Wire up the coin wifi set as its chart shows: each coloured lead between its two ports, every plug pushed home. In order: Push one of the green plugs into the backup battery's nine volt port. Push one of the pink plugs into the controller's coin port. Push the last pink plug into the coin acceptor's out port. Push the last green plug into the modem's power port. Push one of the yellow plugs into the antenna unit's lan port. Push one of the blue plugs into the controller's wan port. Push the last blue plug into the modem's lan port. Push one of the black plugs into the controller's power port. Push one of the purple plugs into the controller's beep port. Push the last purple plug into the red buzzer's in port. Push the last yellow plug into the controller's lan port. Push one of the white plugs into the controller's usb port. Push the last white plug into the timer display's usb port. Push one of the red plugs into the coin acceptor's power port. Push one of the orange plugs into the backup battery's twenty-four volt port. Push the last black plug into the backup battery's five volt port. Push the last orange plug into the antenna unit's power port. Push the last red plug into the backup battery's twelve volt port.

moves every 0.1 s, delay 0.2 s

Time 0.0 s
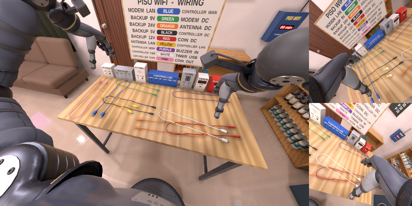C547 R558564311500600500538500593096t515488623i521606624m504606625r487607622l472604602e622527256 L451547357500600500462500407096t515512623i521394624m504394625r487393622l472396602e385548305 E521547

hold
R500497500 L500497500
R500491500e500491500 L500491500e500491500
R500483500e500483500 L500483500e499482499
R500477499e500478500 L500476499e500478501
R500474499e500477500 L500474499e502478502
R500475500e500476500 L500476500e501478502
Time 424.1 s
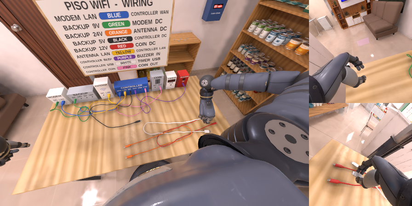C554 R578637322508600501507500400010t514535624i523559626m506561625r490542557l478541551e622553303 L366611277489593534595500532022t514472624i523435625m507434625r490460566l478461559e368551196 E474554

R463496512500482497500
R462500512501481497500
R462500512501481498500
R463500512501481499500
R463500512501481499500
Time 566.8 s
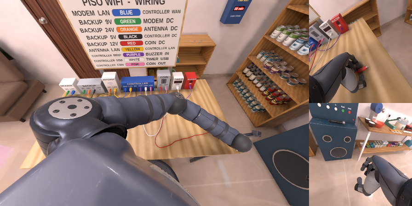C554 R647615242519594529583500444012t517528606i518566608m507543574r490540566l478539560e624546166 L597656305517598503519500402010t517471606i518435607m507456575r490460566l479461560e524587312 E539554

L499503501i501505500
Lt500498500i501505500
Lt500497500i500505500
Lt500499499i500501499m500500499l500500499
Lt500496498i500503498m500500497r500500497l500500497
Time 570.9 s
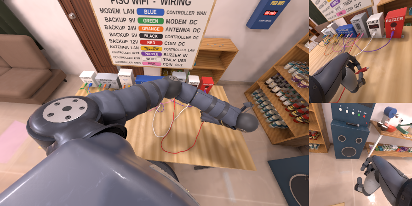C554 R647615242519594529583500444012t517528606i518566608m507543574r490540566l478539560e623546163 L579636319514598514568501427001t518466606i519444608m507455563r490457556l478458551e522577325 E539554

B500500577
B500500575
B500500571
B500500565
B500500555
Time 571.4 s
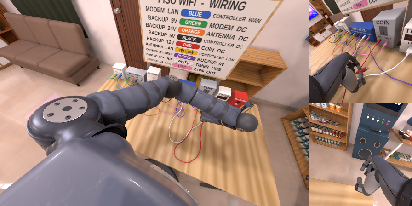C554 R647615242519594529583500444012t517528606i518566608m507543574r490540566l478539560e624546167 L579636319514598514568500427001t518466606i519444608m507455563r490457556l478458551e519577325 E539554

B500500544
R500500498 B500500532
B500500519
R500500498 L501499498
R500500498
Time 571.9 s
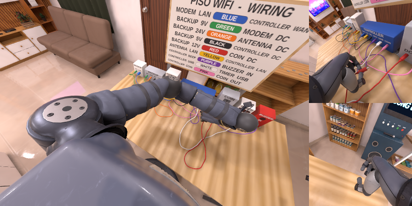C554 R647615242519594528583500444012t517528606i518566608m507543574r490540566l478539560e624546167 L579636319514598513568500427001t518466606i519444608m507455563r490457556l478458551e519577325 E539554

L501500499
hold
hold
hold
E494500
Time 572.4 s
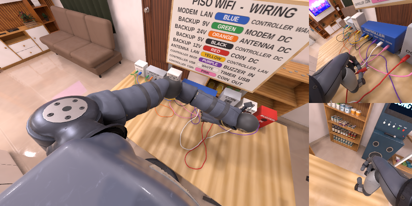C554 R647615242519594529583500444012t517528606i518566608m507543574r490540566l478539560e624547166 L580636318514598514568501427001t518466606i519444608m507455563r490457556l478458551e519577325 E539554

E473500
E441500
E411500
E394500
E397500
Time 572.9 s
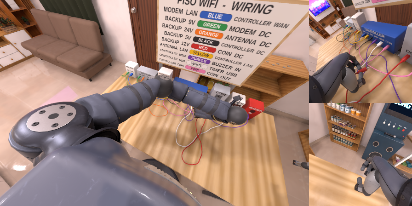C554 R644615262515594531590500456012t517528606i518566608m507543574r490540566l478539560e632547184 L567636328512598515578501437001t518466606i519444608m507455563r490457556l478458551e507577326 E531554

E421500
hold
hold
hold
hold
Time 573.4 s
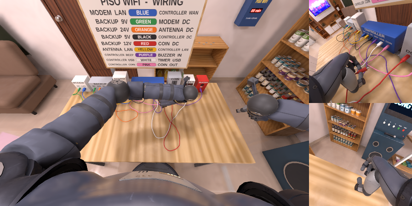C554 R618615319500594534600500498012t517528606i518566608m507543574r490540566l478539560e640546243 L520636347504598519597501475001t518466606i519444608m507455563r490457556l478458551e466577320 E506554

hold
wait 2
L500496500
L499491500e498491503
L496486499500498500500e497482506
L492484499500496500500e495479507
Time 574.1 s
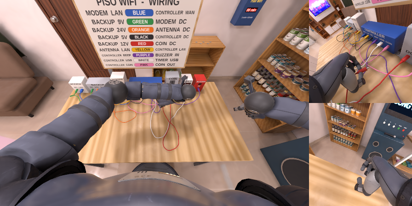C554 R617615320500594534600500500012t517528606i518566608m507543574r490540566l478539560e640546245 L519634347504598519597501477001t518466606i519444608m507455563r490457556l478458551e465575320 E505554

L482489499500492500500e489482507
L472496498500487500500e481488506
L464502497500483500500e476494505
L461505497500481500500t502495498e475491505
L460507497500481500500t502494497e473489504
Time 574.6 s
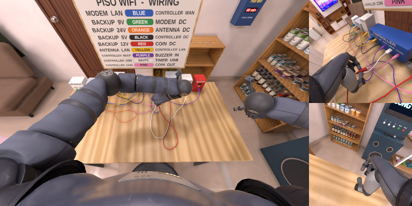C554 R617615320500594534600500500012t517528606i518566608m507543574r490540566l478539560e640547245 L510630346501598520600500491001t518466606i519444608m507455563r490457556l478458551e460568323 E505554

L460506497499481500500t502493497i501507497e472486503
L459506497499481500500t501494497i501506497e474482503
L458505499500482500500t501493497e473480502
L457503500500486500500t501491496i501508496e474477501
L456502500499489500500t501490495i501509495e472477499
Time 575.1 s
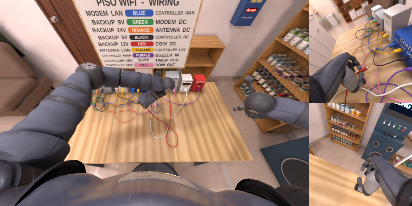C554 R617615320500594534600500500012t517528606i518566608m507543574r490540566l478539560e640546245 L488633345495598520597500526001t519466606i519444608m507455563r490457556l478458551e446562325 E505554

L455500501499492500500t501489494i502510494
L453500502500494500500t501491495i502508495
L453500502500494500500t500494497i500505497
L453500502499494500500t500495498
L454500502500494500500
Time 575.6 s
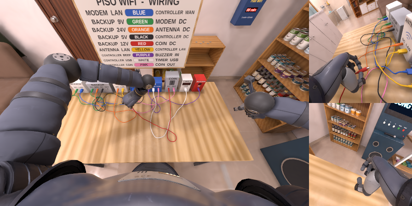C554 R617615320500594534600500500012t517528606i518566608m507543574r490540566l478539560e640546245 L464634346492598519591500542000t519465606i521444608m507455563r490457556l478458551e429552324 E505554

L454500502500494501500
L453499502500494501500
L453499503500495500500
L455500503500496500500
L458500504
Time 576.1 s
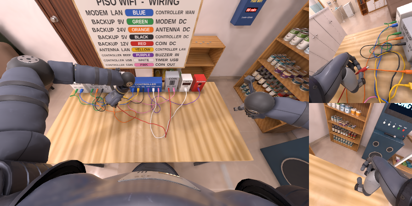C554 R617615320500594534600500500012t517528606i518566608m507543574r490540566l478539560e640546245 L437634348490598517585500553001t518465606i519444608m507455563r490457556l478458551e407550315 E505554

L463500507500504501500
L469500510500510500500
L474500512500515500500
L478499514500518501500
L481500515500519502500
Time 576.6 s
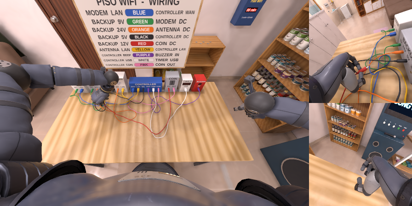C554 R617615320500594534600500500012t517528606i518566608m507543574r490540566l478539560e640546245 L419634352491598517589500546001t518465606i519444608m507455563r490457556l478458551e397549309 E505554

L484500515501518502500
L491502514502517506500t500494497i501506497
L500504514502515510500t500495498i501505497e506507506
L508506513503513512500i501506497e512512512
Re500502500 L511506512504510512500i501505497e516512513
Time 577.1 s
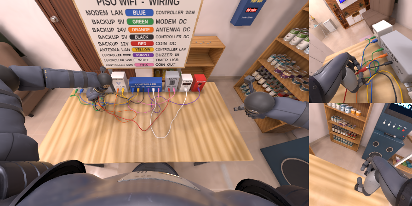C554 R617615320500594534600500500012t517528606i518566608m507543574r490540566l478539560e640547245 L412635360489597522599508512001t518465606i519444608m507455563r490457556l478458551e394549307 E505554

L509504509503508510500
L507502506503505507500
L503501503502503504500
hold
hold
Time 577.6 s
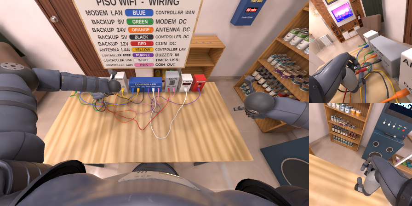C554 R617615320500594534600500500012t517528606i518566608m507543574r490540566l478539560e640547245 L415636365478593528597523501001t518466606i519444608m507455563r490457556l478458551e400552311 E505554

hold
hold
L500503506498499499500
L500506514496499499500
L500510520494499500500
L500513521493498500500
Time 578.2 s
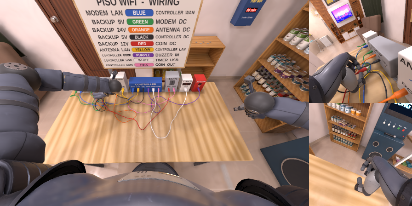C554 R617615320500594534600500500012t517528606i518566608m507543574r490540566l478539560e640547245 L415637367478594527597522500001t518466606i519444608m507455563r490457556l478458551e401553312 E505554

L501516519494498499500
L500516515496499499500t500493497i501506497
L500511512t501492496i502507496
L500504510t501493497i501506497
L500501508t501495498i501505498
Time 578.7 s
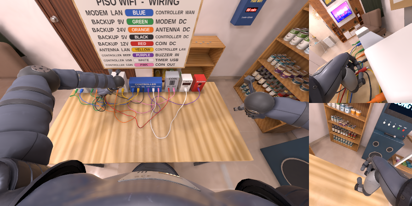C554 R617615320500594534600500500012t517528606i518566608m507543574r490540566l478539560e640547244 L416645376478596517598522500001t518465606i519444608m507455563r490457556l478458551e411559317 E505554

L500500506i500505497
L500500504
L499499503
hold
L500500502t500494497i501507497
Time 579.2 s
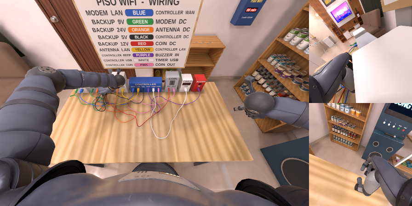C554 R617615320500594534600500500012t517528606i518566608m507543574r490540566l478539560e640547245 L416646379478596517598522500001t518465606i519444608m507455563r490457556l478458551e413560318 E505554

Lt501492496i502508496
Li502509495
Lt501488494i502511493
Lt502482490i503517489m500500501r500500501
L501499502t503481489i503518488
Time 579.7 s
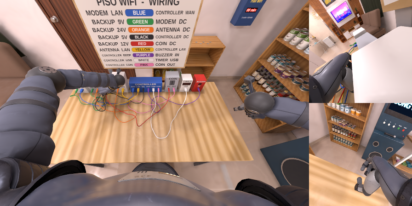C554 R617615320500594534600500500012t517528606i518566608m507543574r490540566l478539560e640547245 L415646380478596517598522501000t518465606i520444608m507455563r490457556l478458551e413560318 E505554

L502499504i502519487
L502499505m500500499r500500499
L501499507
L501499509
L502500509
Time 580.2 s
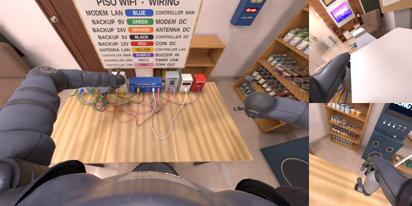C554 R617615320500594534600500500012t517528606i518566608m507543574r490540566l478539560e640547245 L416645380478596517598522501000t517464606i519444608m507455563r490457556l478458551e413560318 E505554

L502500510
L501500511
L501499511
hold
hold
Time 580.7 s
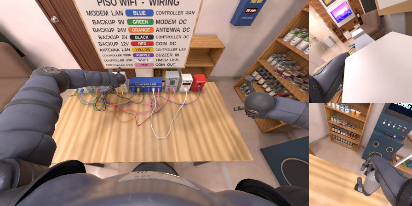C554 R617615320500594535600500500012t517528606i518566608m507543574r490540566l478539560e640547245 L416646383478596517598522501000t516464605i519444608m507455562r490457556l478458551e415561319 E505554

hold
L502500505t503486493i503515491
L502500502t501495498i501506498
L502500501t500501500i500499500
L502500502t500502500i500499499
L501497501t500504500i500498499
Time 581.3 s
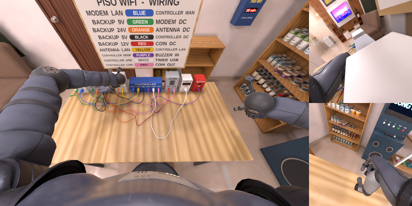C554 R617615320500594534600500500012t517528606i518566608m507543574r490540566l478539560e640547245 L416645382478596517598522501000t516464606i518443609m507455562r490457556l478458551e415561319 E505554

L501492499t500505500i500498499
L499483494500501500500t500506500i499492499m500501505r500502504l500500503
L497476487501502499500t501504501i499493500m500502507r500501503l500501503
R499499500 L495472477502503497500m500501508r500502507l501502506
L493471469504505495500m500500506r500500504l500501503
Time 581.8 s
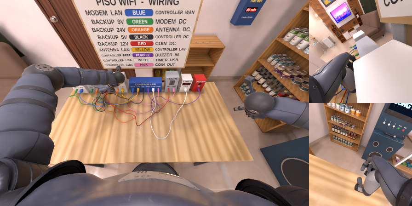C554 R617615320500594534600500500012t517528606i518566608m507543574r490540566l478539560e640547244 L416640380479596518598522499010t516471606i518436608m507456565r490458558l478459553e412558318 E505554

L491472463504506494500m499500504r500500504l500500503
R500500499 L491475458505507493500m499500503r500500502l500500502
L492477456505507492500r500500502
L492477456504507492500i500501500m500500501
L492478459504507492500r500501501l500500501
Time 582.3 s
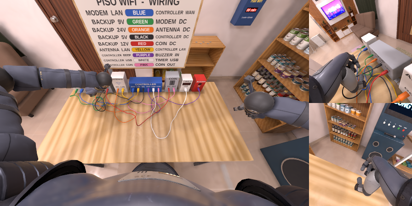C554 R617615320500594534600500500012t517528606i518566608m507543574r490540566l478539560e640547245 L412626363491596527599512490012t517472607i517433608m506457574r490459564l478460558e391546304 E505554

L492480462504507493500r500501501e467508445
L494485471503505495500r500501501e476509455
L495490481502503497500l501501501
L498495492
L500499498
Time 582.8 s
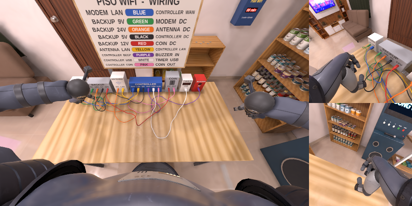C554 R617615320500594534600500500012t517528606i518566608m507543574r490540566l478539560e640547245 L409616344506594534598501480012t517472607i517434608m506457574r490460566l478460559e372547277 E505554

hold
hold
hold
hold
hold
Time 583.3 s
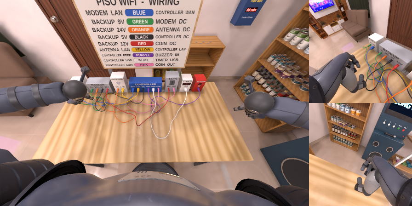C554 R617615320500594534600500500012t517528606i518566608m507543574r490540566l478539560e640547245 L408615343507594534598501479011t517472607i517434608m506457574r490460566l479461560e370547274 E505554

L500500500
hold
hold
hold
hold
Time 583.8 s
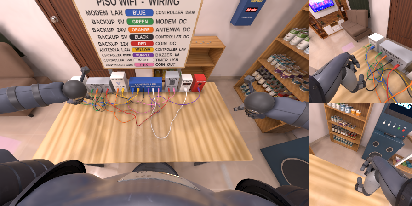C554 R617615320500594534600500500012t517528606i518566608m507543574r490540566l478539560e640547245 L408615343507594534598501479011t517472607i517434608m506457574r490460566l479461560e370547274 E505554

hold
hold
hold
hold
hold
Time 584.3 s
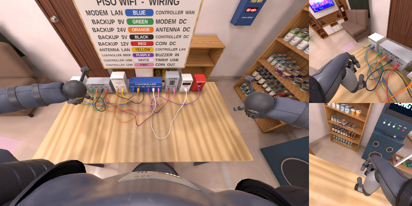C554 R617615320500594534600500500012t517528606i518566608m507543574r490540566l478539560e640547245 L408615343507594534598501479011t517472607i517434608m506457574r490460566l479461560e370547274 E505554

done
